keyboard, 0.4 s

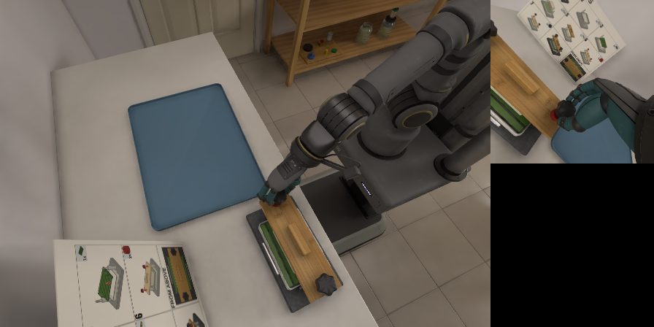R 77 535 225, 0 100 0, -89 0 -47, 32, tips 13 17 104, 20 61 105, 6 62 105. Base. Camera 674, 1 87 49, 100 -1 0

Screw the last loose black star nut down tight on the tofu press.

> a1 e38 x15
